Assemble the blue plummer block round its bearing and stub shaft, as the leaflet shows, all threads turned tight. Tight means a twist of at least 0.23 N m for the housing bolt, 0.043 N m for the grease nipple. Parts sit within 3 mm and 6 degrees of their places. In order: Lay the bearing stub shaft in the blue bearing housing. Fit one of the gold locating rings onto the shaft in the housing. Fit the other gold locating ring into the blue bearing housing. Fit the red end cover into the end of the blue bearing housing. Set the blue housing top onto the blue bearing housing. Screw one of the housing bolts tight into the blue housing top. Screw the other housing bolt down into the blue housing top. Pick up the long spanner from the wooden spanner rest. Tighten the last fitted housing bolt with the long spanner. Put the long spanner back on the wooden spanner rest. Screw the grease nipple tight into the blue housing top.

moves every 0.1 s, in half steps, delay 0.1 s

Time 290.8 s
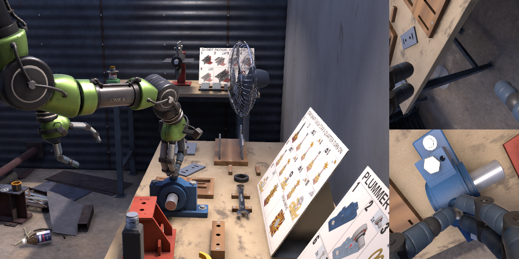C515 R484604528500600500452499412001t500493644i512510647m488512648e414532453 L414603561564571531439571464080t500550645i512452646m488452646e314517525

Rt500501500
Rt500499500
hold
R499500498500492500500t500498501
R498500500500460500500
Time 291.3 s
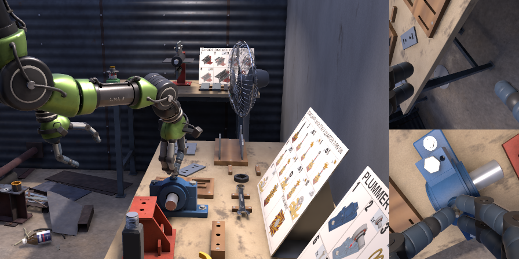C515 R483603527500600500452500412001t500492644i512510647m488510647e414532453 L414602561564571531439571464080t500550645i512452646m488452646e314517525

R496500499500422500500t500498501
R496498499500384502500
R496498499501358502500t500499500
R496498499501342502500
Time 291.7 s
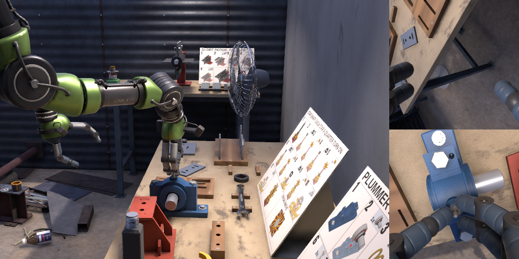C515 R483604527500600498481498402003t500490645i512510647m488510647e416532454 L414602561564570531439571464080t500550645i512452646m488452646e314517525

R496498499503336503500
R494498499503332503500
R497496497503332503500
R495496497501330504500
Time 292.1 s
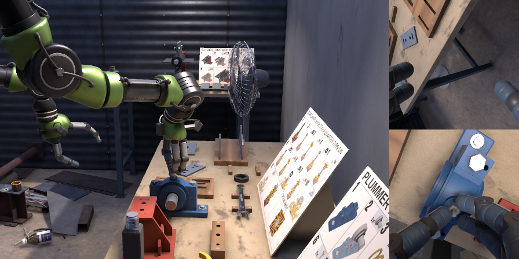C515 R483604527501600498561498421004t500489646i512510647m488510647e428526462 L414603561564571532439571464080t500550645i512452646m488452646e314517525

R495494495499332504500
R495494495499332504500
R498494493497332503500
R498496493497330503500
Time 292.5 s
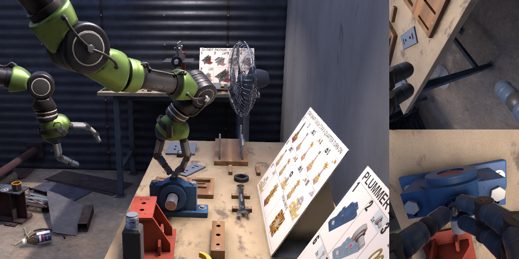C515 R482604527501600500600499498004t500489646i512510647m488510647e439516473 L414603561564571532439571464080t500550645i512452646m488452646e313517525

R500496494498330501500
R500496494498330501500
R502496492498330500500
R503496495497330497500
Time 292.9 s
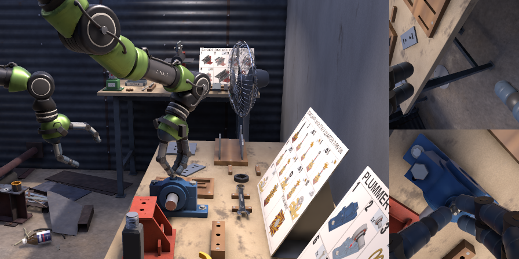C515 R483604527499600502564499577004t500489645i512510647m488510647e441509483 L414603561564571531439571464080t500550645i512452646m488452646e313517525

R503498495497330497500
R505498497497330497500
R505498497499330498500
R505498497499330496500
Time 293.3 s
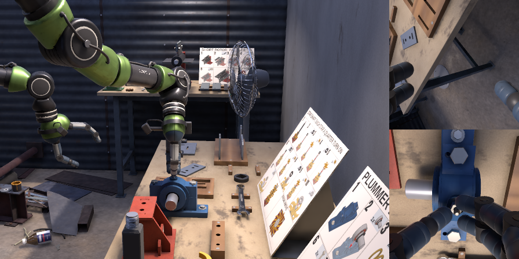C515 R483604526498600501480499598004t500489645i512510647m488510647e430517480 L414603561564571531439571464080t500550645i512452646m488452646e313517525

R504496499501330496500
R502496499501330494500
R502496500503330495500
R504500501503356495500
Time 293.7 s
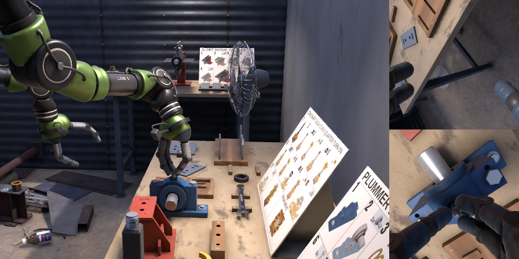C515 R483604527497600500411497546004t500489645i512510647m488510647e419527468 L414603561564571531439571464080t500550645i512452646m488452646e314517525

R504506501503404495500
R506510501
R502512500
R500510498501520496500
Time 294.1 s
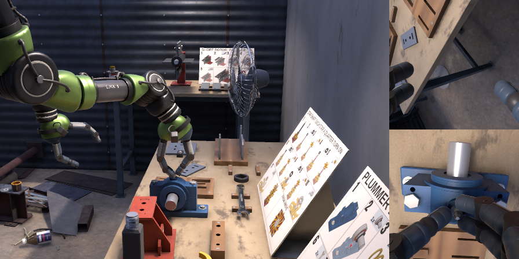C515 R484605527498600499401498486004t500489645i512510647m488510647e414531459 L414602561564570532439571464080t500550645i512452646m488452646e314517525

R499508496500572498500
R500504494500620498500
R500504494500652498500m500499500
R500504494499664498500
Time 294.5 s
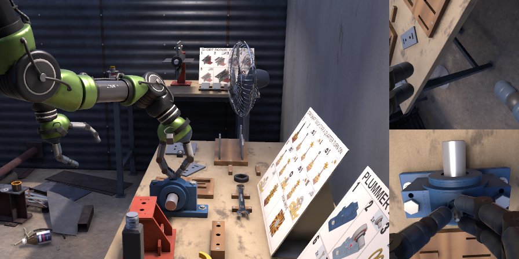C515 R483606527499600500401499511004t500489645i512509646m488510647e416530462 L414602561564570532440571464080t500550645i512452646m488452646e314517525

R500504494497668497500
R499504496496670499500
R500502494494670499500i500502501
R498502493496670499500t500501500i500503501
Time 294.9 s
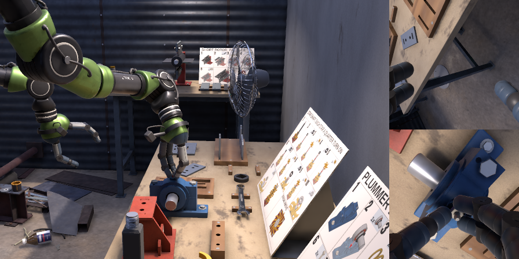C515 R483606526499600502444498583003t500489645i512508646m488509646e425522475 L414602561564570532440571464080t500550645i512452646m488452646e314517525

R498502493496670501500
R497502495496672501500i500504502m500500501
R497502495496672501500t500502500i500505502
R497502495496672501500t500503499
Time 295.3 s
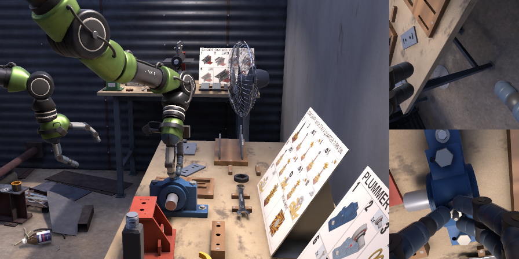C515 R483606527500600502529498596003t500488646i512507645m488508646e438510485 L414602561564570532440571464080t500550645i512452646m488452646e314517525

R497502495498672501500i500506502m500501502
R497502497500672502500t500504499m500502502
R497502497501670502500i500506503
R497504497501670502500t500505498
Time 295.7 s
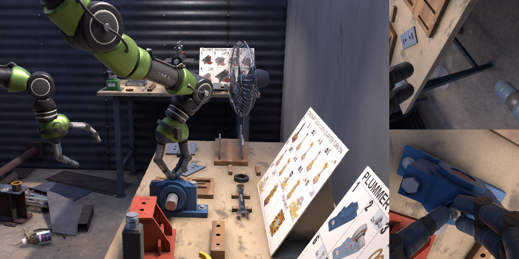C515 R483606527502600500593499536005t500487646i512509646m488508646e443509481 L414603561564571531439571464080t500550645i512452646m488452646e314517525

R499504498501670502500t500506498i500499500
R498504500501672502500i500497499m500503502
R500504500501672502500t500506498
R500504498504672501500t500507497i500498499
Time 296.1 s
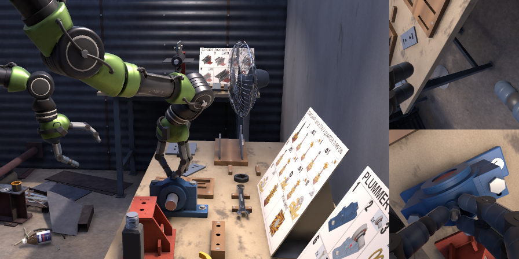C515 R483606527501600498587498450006t500487646i512512648m488509646e434521468 L414602561564571531440571464080t500550645i512452646m488452646e314517525

R500504498504672501500
R500506498504666499500t500507497m500502501
R499506496504656499500
R499504498505638497500t500506498
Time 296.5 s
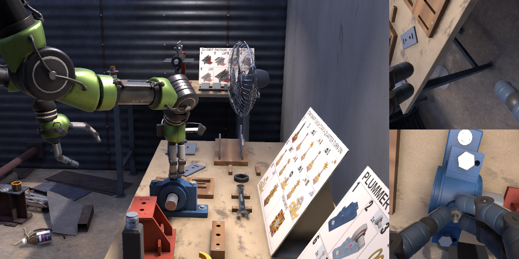C515 R483605527500600498515498401005t500489645i512510647m488511647e422529458 L414602561564571531439571464080t500550645i512452646m488452646e314517525

R498502500505600497500m500499500
R500494498503558497500
R500488498m500497499
R499484496i500498499m500496498
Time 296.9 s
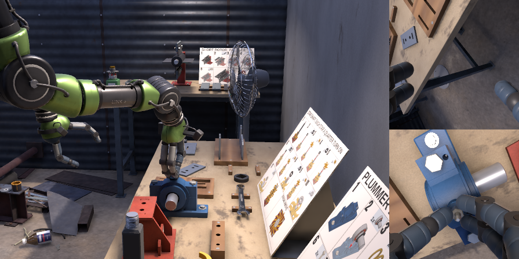C515 R483606528499600499456499410005t500490645i512511647m488513648e415532454 L414603561564571531440571464080t500550645i512452646m488452646e314517525

R499486498m500495498
Rt500502500i500499500m500497499
Rt500501500m500499500
hold
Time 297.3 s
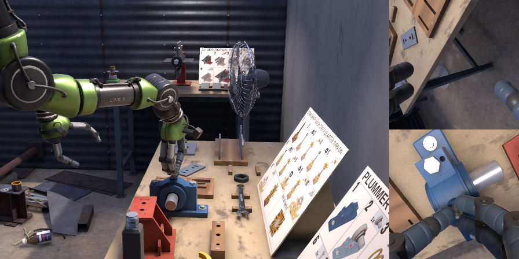C515 R484604527500600500453500412000t500493645i512509646m488509647e414532453 L414602561564571531439571464080t500550645i512452646m488452646e314517525

Rt500500499
R499498498t500499500
R499498498500494500500t500496500i500503500m500504500
R499498498500466500500t500493500i500505500m500505500
R499498498500432500500t500494501
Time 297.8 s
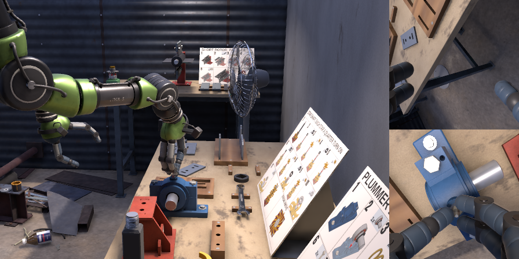C515 R483604527500600499454499411004t500490645i512510647m488511647e414532453 L414602561564571531439571464080t500550645i512452646m488452646e314517525

R496498499500404500500
R496498499502390500500i500501500
R496500501501384502500
R498498501501382502500
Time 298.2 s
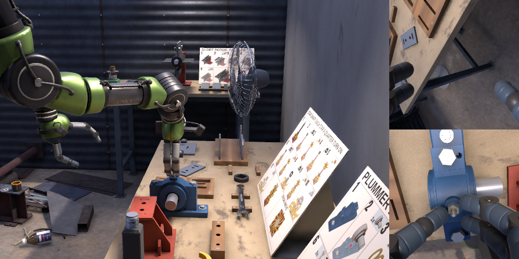C515 R483604527500600499500499400012t500485646i512514647m488514647e417531455 L414602561564571531439571464080t500550645i512452646m488452646e314517525

R498498501501380502500
R498498500501386502500
R498496500501416502500
hold
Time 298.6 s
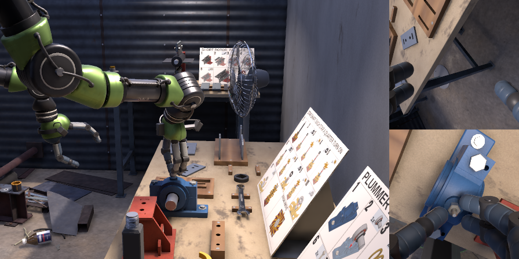C515 R483604527500600499558499419012t500485646i512514647m488514647e426527460 L414602561564571531439571464080t500550645i512452646m488452646e314517525

hold
R497498497
hold
hold
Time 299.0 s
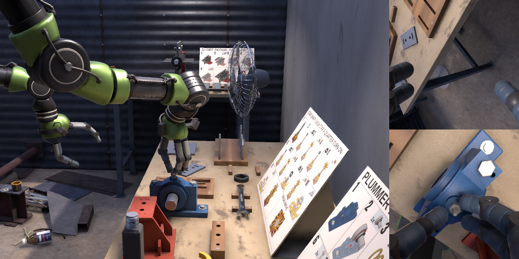C515 R483604527500600499569500428012t500485646i512514647m488514647e429525463 L414603561564571531439571464080t500550645i512452646m488452646e313517525

R498500500500486500500
R498502501502474500500
R498506501502472500500
R498510501
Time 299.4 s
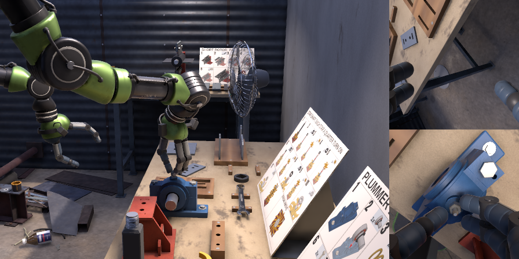C515 R482604527500600500574500433012t500485646i512514647m488514647e430525464 L414603561564571531439571464080t500550645i512452646m488452646e314517525

R498512500
R499510498
R499506498
hold
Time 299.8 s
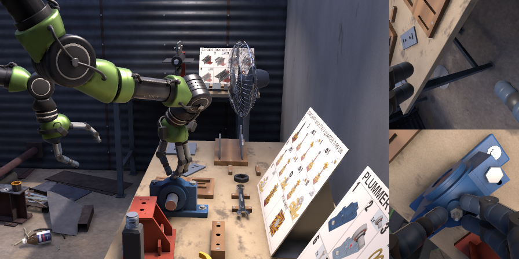C515 R482606528499600500578500437012t500485646i512514647m488514647e432523465 L414603561564571531439571464080t500550645i512452646m488452646e313517525

hold
hold
Rt500505500i500495500m500495500
hold
Rt500506500i500495500m500494500
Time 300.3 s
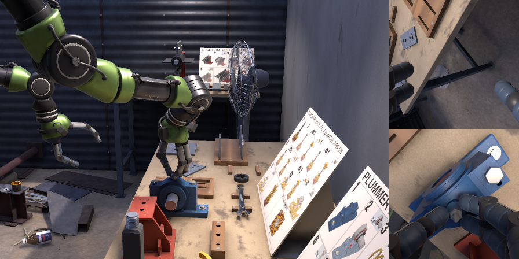C515 R482606528499600500578500437008t500487646i512512647m488512647e432523465 L414603561563571531439571464080t500550645i512452646m488452646e314517525

Rt500501500i500494500m500499500
Rt500502499i500499500m500497499
Rt500514493i500490495m500488495
Rt500523487i500483491m500481491
Rt500524486i500482490m500480490
R498500500500516500500t500523487
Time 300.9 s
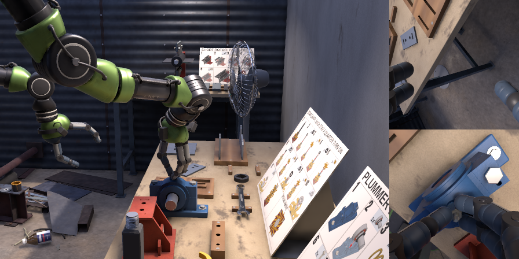C515 R482606528500600500578500437003t500490645i512509647m488511648e432523465 L414603561563571531439571464080t500550645i512452646m488452646e314517525

R498500500500544500500
R500500498500570500500t500523488i500480490m500478489
R500502498500588500500t500520490m500476488
R499502496500596500500t500515493i500484492m500477489
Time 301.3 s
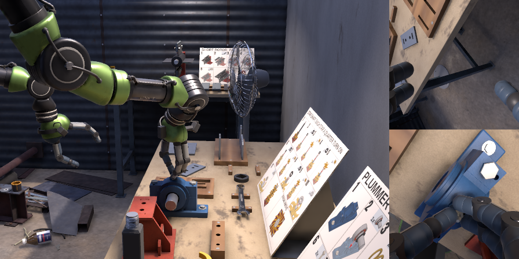C515 R482606528500600499562500422000t500495642i512501644m488514648e430525463 L414603561564571531440571464080t500550645i512452646m488452646e314517525

R501502496500600498500t500516492i500492495m500476488
R501502496502584499500i500491495m500474487
R503504497502556499500t500518490m500477489
R503504497t500519489m500477488
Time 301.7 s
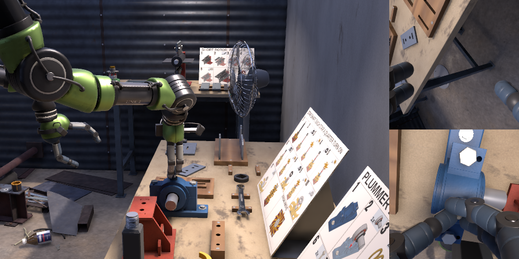C515 R482605528500600499519499402000t500495642i512500643m488512648e422529458 L414602561564570531440571464080t500550645i512452646m488452646e314517525

Rt500520489i500490494m500476488
Ri500489494
Rt500521488i500489493m500475487
Rt500521487i500488493m500474487
Rt500519489i500490494m500476488
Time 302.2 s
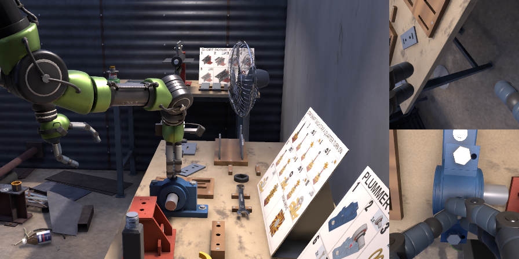C515 R482605528500600499511499401000t500495642i512500643m488513648e420530457 L414602561564570531440571464080t500550645i512452646m488452646e314517525

Rt500508496i500500499m500486493
Rt500495502i500510503m500497498
Rt500490503i500513503m500501498
Rt500489504i500514504
Rt500490503i500512503m500501499
Rt500496501
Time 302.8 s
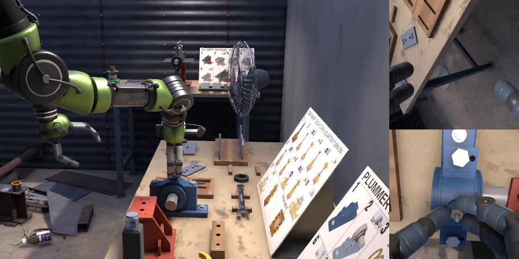C515 R483606528500600499511499401010t500486645i512512646m488513646e420530457 L414603561564571531439571464080t500550645i512452646m488452646e314517525

Rt500500499i500501501
R496496499t500502499i500499500
R498492500
R498488500t500501500
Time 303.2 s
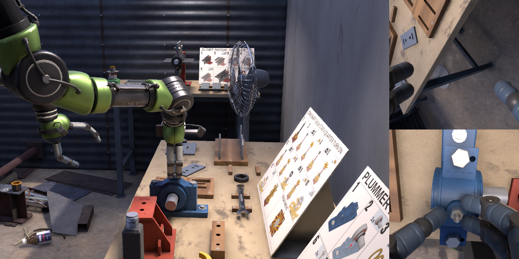C515 R483606528500600499511500401013t500484645i512515647m488514646e420530457 L414602561564571531439571464080t500550645i512452646m488452646e314517525

R499484498
R499486498i500499500
hold
hold
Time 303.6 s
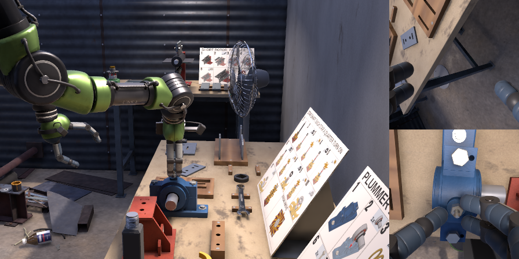C515 R483604528500600500511500401012t500485645i512514647m488514646e420530456 L414603561564571531439571464080t500550645i512452646m488452646e314517525

hold
hold
R498476500t500491500i500509500m500509500
R495454495503500497500t500483500i500517500m500517500
R477434478516500485500t500477500i500523500m500523500
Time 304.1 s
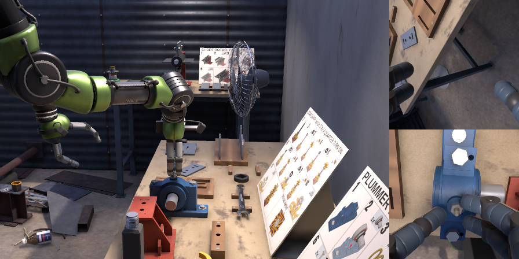C515 R483602528500600500511500401020t500481645i512518647m488518646e420530456 L414603561564571531439571464080t500550645i512452646m488452646e314517525

R456428454530500472500
R435428432543500459500t500491500m500510500
R422428418553500452500
R418432416557500446500
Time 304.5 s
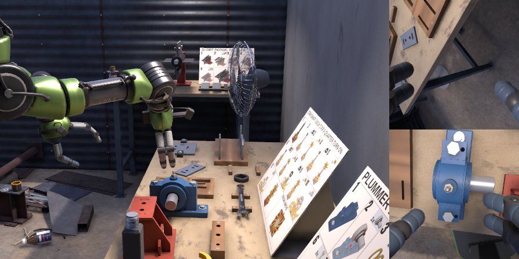C515 R477592522514598515512513402059t500461645i512537647m488537646e407535445 L414603561564571531439571464080t500550645i512452646m488452646e313517525

R420436416556500448500
R435446430547502454500
R450458444536502464500
R471474466522502477500
